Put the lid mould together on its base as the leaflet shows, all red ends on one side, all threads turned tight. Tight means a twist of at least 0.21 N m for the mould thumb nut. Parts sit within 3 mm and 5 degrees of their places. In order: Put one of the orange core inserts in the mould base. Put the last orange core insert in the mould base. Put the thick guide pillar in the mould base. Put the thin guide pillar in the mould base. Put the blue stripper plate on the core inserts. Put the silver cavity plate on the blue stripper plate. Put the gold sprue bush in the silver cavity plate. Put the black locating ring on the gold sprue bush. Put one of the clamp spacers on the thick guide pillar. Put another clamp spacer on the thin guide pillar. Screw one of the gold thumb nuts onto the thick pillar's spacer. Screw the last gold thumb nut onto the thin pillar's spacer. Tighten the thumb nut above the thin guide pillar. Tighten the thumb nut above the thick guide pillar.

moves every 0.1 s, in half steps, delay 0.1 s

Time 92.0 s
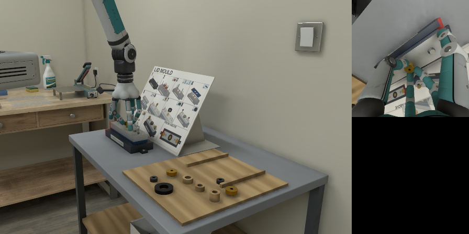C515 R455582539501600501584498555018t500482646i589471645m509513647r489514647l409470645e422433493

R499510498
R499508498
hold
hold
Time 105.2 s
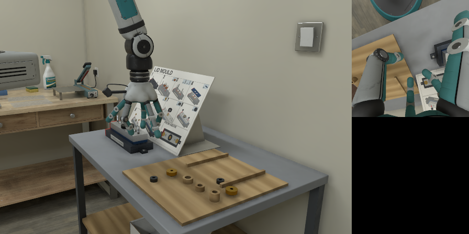C515 R475573483500600501565499576060t500462647i612464630m522531646r478531647l391465633e433420464

R542530383498494501500
R541552389498494501500
R535564408499494498500
R524564431499496498500
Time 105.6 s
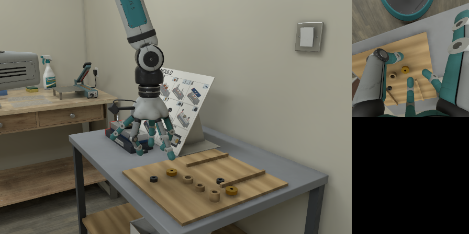C515 R483580462500600501561500579060t500462647i612463629m522531646r478531647l391465633e442424451

R512544462
R502522486
R499508498
R497504500
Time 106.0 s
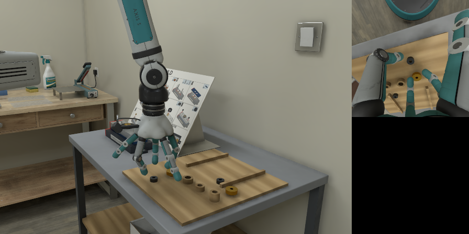C515 R486590452500600501560500580060t500462647i612463629m522531646r478531647l392465633e450432446

hold
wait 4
R497498500
hold
hold
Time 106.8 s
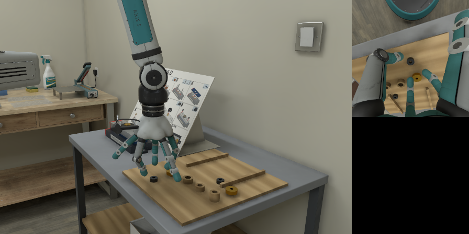C515 R486590452500600500560500580060t500462647i612463629m522531646r478531647l391465633e450432446

R498502501t500502500m499500500r501499500
R498506501t500505500m498497500r503496500
R497508500
R497510500t500505500m498497500r503496500
R499512498t500505500m498497500r503496500
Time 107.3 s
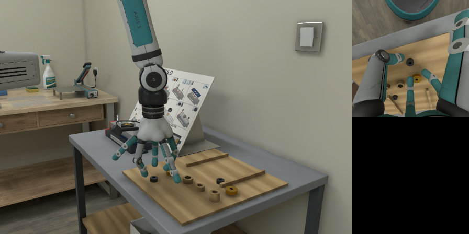C515 R486592452500600500560500580054t500466646i612463629m521529646r480528647l391465633e451433446

R499512498t500505500m498497500r503496500
R497512500t500505500m498497500r503496500
R497512500t500505500m498497500r503496500
R500510500t500505500m498497500r503496500
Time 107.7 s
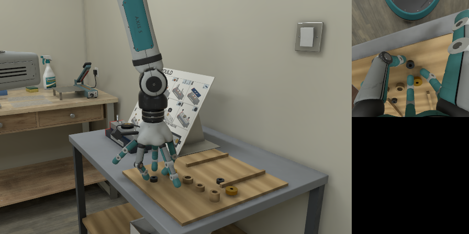C515 R486594452500600500560500580045t500471646i612463629m519526646r482524647l391465633e453436447

R499508498t500505500m498497500r503496500
R497508500t500505500m498497500r503496500
R497506500t500505500m498497500r503496500
Rt500505500m497497500r503496500
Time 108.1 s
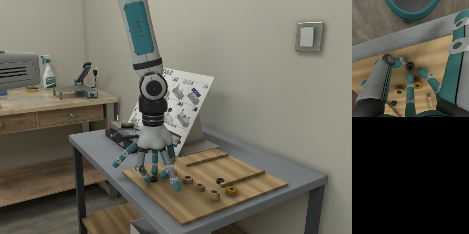C515 R486597452500600500560500580034t500478647i612463629m517523646r486520647l391465633e454438447

R499500498t500505500m497497500r503495500
R499502498t500505500m497497500r503495500
Rt500505500m498496500r503495499
R497502500t500503500m498496500r503495500
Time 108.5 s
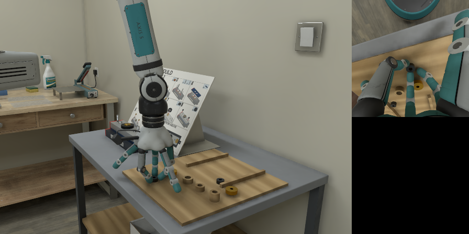C515 R486598452500600500560500580023t500484647i612463629m514519646r489515647l391465633e455438447

Rt500499500m498496501r500500499
Rt500502499m499500500r501499499
Rt500507497i498501502m497497498r503496497l497499497
R496504498t500512494i494502505m495494495r506492495l500499500
